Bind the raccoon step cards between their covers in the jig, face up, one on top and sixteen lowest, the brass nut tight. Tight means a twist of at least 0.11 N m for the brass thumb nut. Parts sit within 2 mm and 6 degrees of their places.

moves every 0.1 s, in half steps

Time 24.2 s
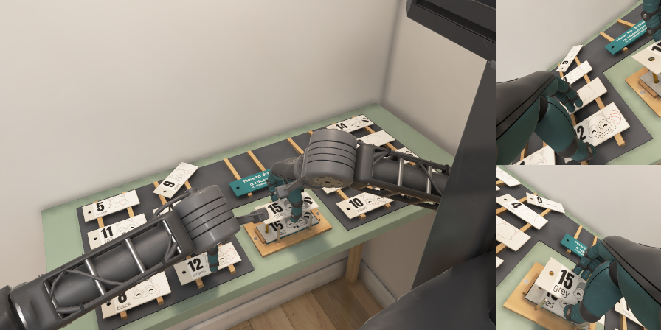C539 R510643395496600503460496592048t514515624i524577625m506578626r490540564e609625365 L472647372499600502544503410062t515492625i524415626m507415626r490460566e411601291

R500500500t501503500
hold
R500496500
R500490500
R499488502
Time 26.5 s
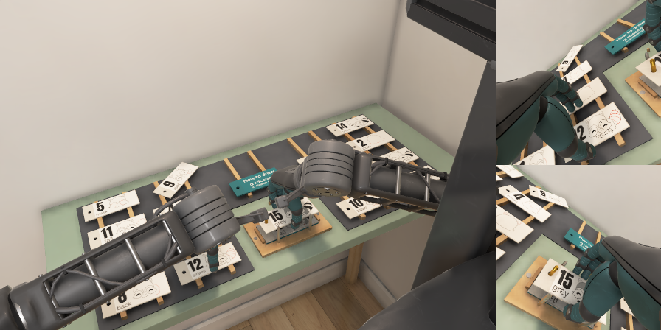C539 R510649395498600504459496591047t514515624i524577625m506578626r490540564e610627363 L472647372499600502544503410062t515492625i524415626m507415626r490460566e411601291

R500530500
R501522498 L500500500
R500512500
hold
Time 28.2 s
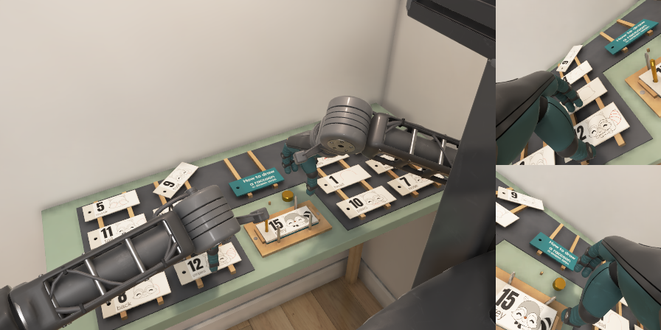C539 R520638413498600504459496591060t515509624i524585625m506585626r490540566e616619367 L472647372499600503544503410062t515492625i524415626m507415626r490460566e411601291

R558506604499500502500
R558508604
R560508603500500500500
R560508603
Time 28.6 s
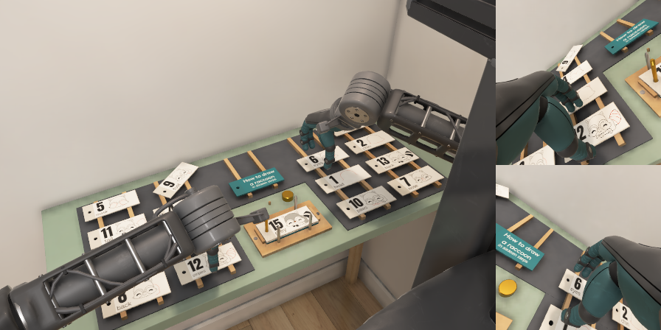C539 R532640434498600503459497591060t515509624i524585625m506585626r490540566e621616368 L472647372499600502544503410062t515492625i524415626m507415626r490460566e411601291

R558506602500500500500
R558508604
R558508604
R558508602
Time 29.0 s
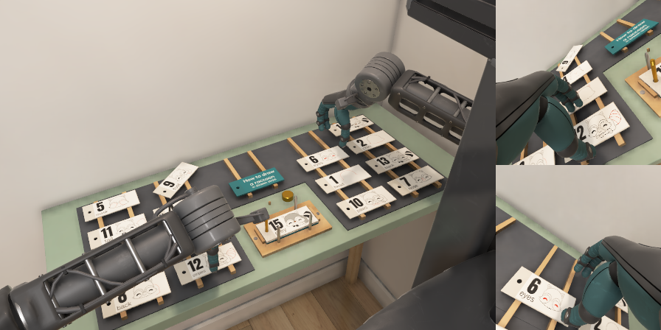C539 R543642455498600502459497591060t515509624i524585625m506585626r490540566e620612370 L472647372499600503544503410062t515492625i524415626m507415626r490460566e411601291

R558508602
R559510600
R554512595
R540518571
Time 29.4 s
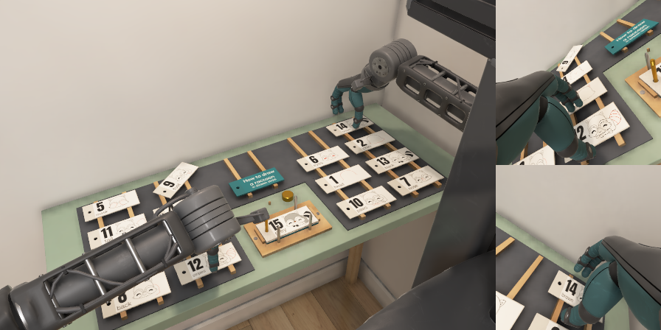C539 R555643475497600502459497591060t515509624i524585625m506585626r490540566e612606375 L472647372499600503544503410062t515492625i524415626m507415626r490460566e411601291

R524522543
R509518518
hold
hold
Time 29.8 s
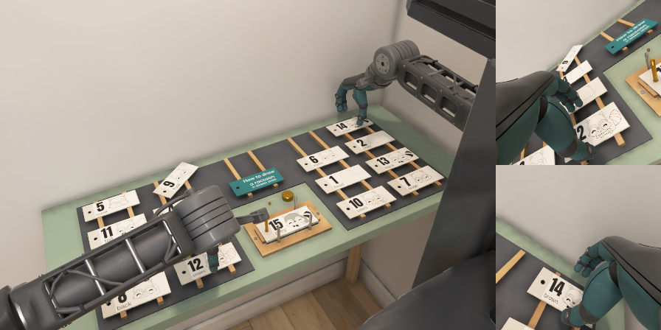C539 R558647481497600502459497591060t515509624i524585625m506585626r490540566e607603376 L472647372499600502544503410062t515492625i524415626m507415626r490460566e411601291

hold
hold
hold
R499500502e486512498
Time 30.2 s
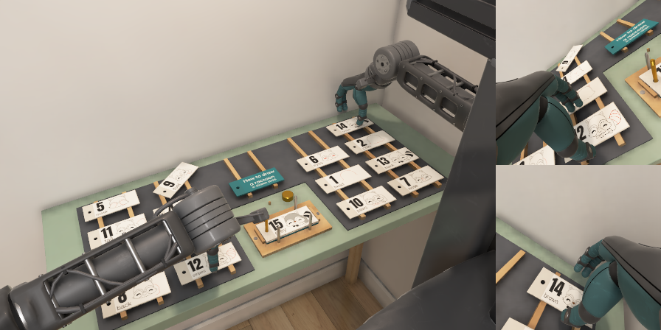C539 R558647481498600502459497591060t515509624i524585625m506585626r490540566e607604376 L472647372499600502544503410062t515492625i524415626m507415626r490460566e411601291

Re477520495
R496502499e475522494
Re477518495
Re475520494
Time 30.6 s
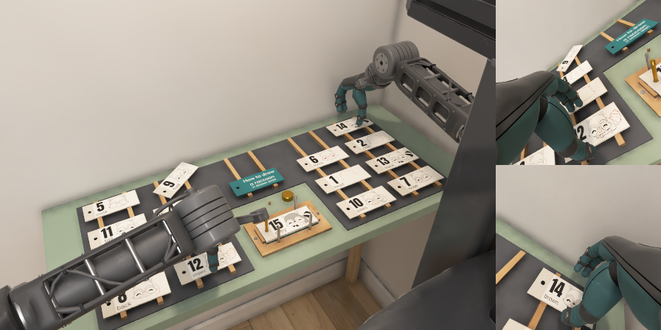C539 R558647481497600502459497591060t515509624i524585625m506585626r490540566e603608375 L472647372499600502544503410062t515492625i524415626m507415626r490460566e411601291

Re475516494
hold
hold
hold
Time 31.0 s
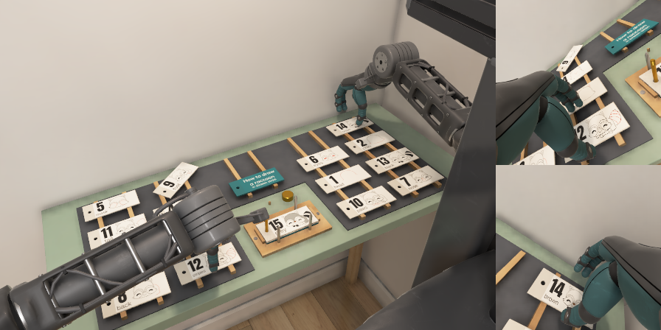C539 R558647481498600502459497591060t515509624i524585625m506585626r490540566e600610374 L472647372499600502544503410062t515492625i524415626m507415626r490460566e411601291

hold
hold
R500520500498500499500
R503538499
R501542498
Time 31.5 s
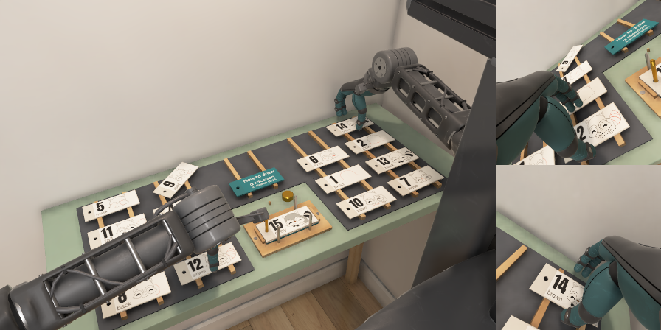C539 R558650481498600502459498591060t515509624i524585625m506585626r490540566e599610374 L472647372499600502544503410062t515492625i524415626m507415626r490460566e411601291

R501532498
R500518500
hold
hold
hold
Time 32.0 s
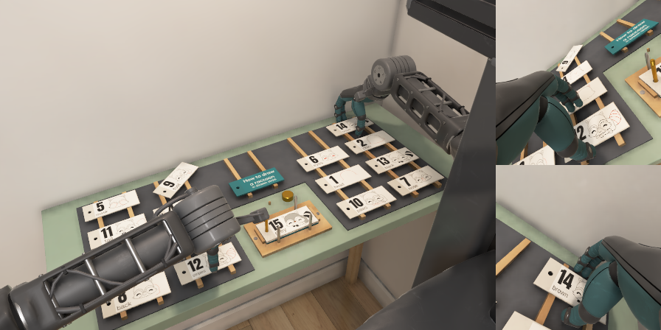C539 R558655481498600502459498591060t515509624i524585625m506585626r490540566e598611373 L472647372499600502544503410062t515492625i524415626m507415626r490460566e411601291

Rt500512500i500488500m500488500
hold
Rt500502500i500497500m500496500
Rt500501500r500500499
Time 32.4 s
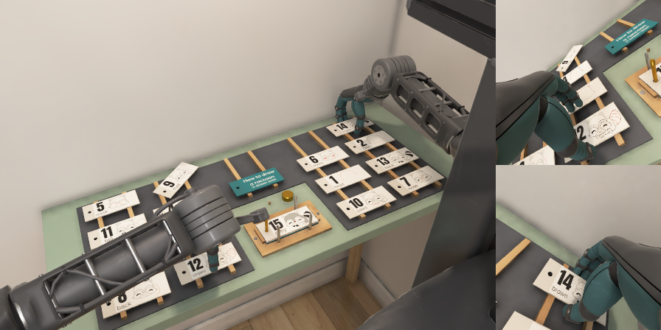C539 R558655481498600502459498591048t515514625i524578626m507578626r490540566e599611373 L472647372499600502544503410062t515492625i524415626m507415626r490460566e411601291

Rm500502499
Rt500504500i500499500m500499499r500500498
R500492500
R500476500
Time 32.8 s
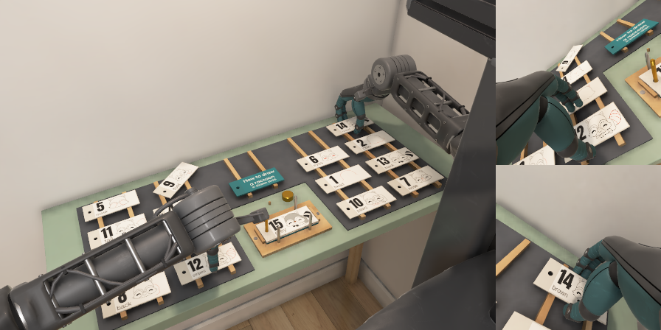C539 R558654481498600501459498591048t515516625i524579626m507579625r490540564e599611373 L472647372499600502544503410062t515492625i524415626m507415626r490460566e411601291

R493462489
R483454474
R470462449
R456472425
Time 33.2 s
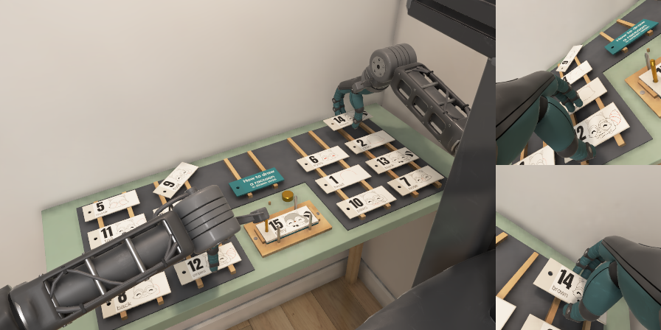C539 R554645474498600502459497591048t515516625i524579626m507579625r490540564e602615371 L472647372499600502544503410062t515492625i524415626m507415626r490460566e411601291

R447480408
R443482402e509558463
R443484400
R441484400
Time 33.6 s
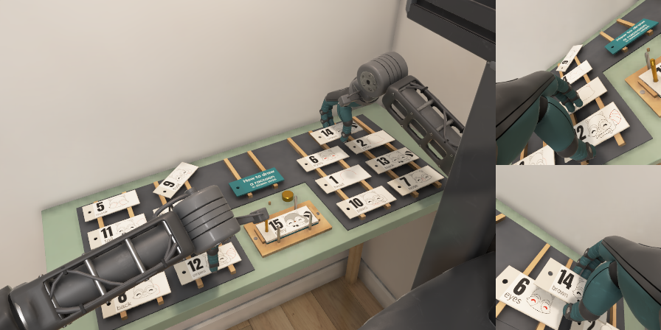C539 R543642454498600502459497591048t515516625i524579626m507579625r490540564e605626364 L472647372499600502544503410062t515492625i524415626m507415626r490460566e411601291

R441484400
R443484400
R443484400
R441484400
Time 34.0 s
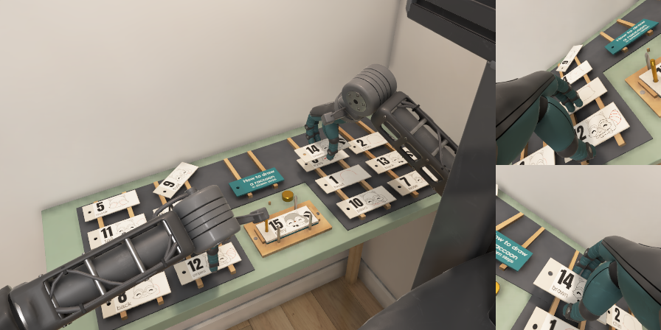C539 R532638434498600502460497591048t515516625i524579626m507579625r490540564e604633358 L472647372499600502544503410062t515492625i524415626m507415626r490460566e411601291

R441488400
R443494400
R441498400498500499500
R441500400e475516480
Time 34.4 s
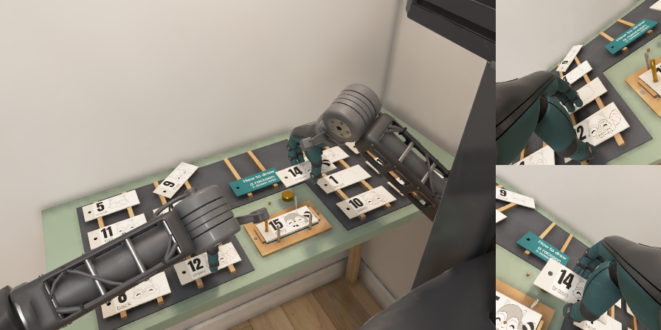C539 R522637416498600502460497592048t515516625i524579626m507579625r490540564e599638353 L472647372499600502544503410062t515492625i524415626m507415626r490460566e411601291

R445500403e487504494
R450504411e490502497
R463512430e492502498
R475520454e503498503
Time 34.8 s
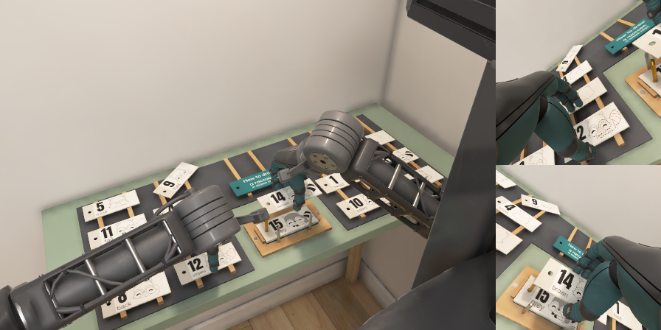C539 R512638398498600502460498592048t515516625i524579626m507579625r490540564e597639352 L472647372499600502544503410062t515492625i524415626m507415626r490460566e411601291

R488520477e512494508
hold
hold
hold
